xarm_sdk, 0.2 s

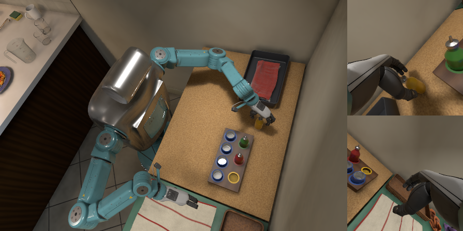R 488 -311 1012, 17 1 -98, 98 6 17, 60, tips 15 9 125, 21 84 125, 4 84 125. L 646 190 891, 3 0 -100, -99 10 -3, 60, tips 15 -9 125, 22 -84 126, 4 -85 126. Base. Camera 667 -333 1984, -36 31 -88, 88 43 -21
right.set_servo_cartesian([488.1, -311.0, 1012.5, 169.9, 0.3, 93.2])
right.set_gripper_position(531)
right.move_thumb(15.3, 9.2, 124.7)
right.move_index(21.4, 84.1, 125.5)
right.move_middle(3.9, 84.3, 125.5)
left.set_servo_cartesian([646.5, 189.5, 891.4, -178.4, 0.0, -95.9])
left.set_gripper_position(533)
left.move_thumb(15.5, -9.1, 124.6)
left.move_index(21.6, -84.1, 125.7)
left.move_middle(4.4, -84.6, 125.7)
base.move(0.0, 0.0, 0.0)

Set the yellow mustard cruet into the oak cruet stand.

right.set_servo_cartesian([488.1, -310.9, 1012.5, 169.9, 0.3, 93.2])
right.set_gripper_position(529)
right.move_thumb(15.4, 9.3, 124.7)
right.move_index(21.3, 84.3, 125.5)
right.move_middle(4.0, 83.9, 125.5)
left.set_servo_cartesian([646.5, 189.5, 878.4, -178.3, 0.1, -95.9])
left.set_gripper_position(535)
left.move_thumb(15.5, -9.2, 124.6)
left.move_index(21.5, -84.3, 125.7)
left.move_middle(4.4, -84.8, 125.7)
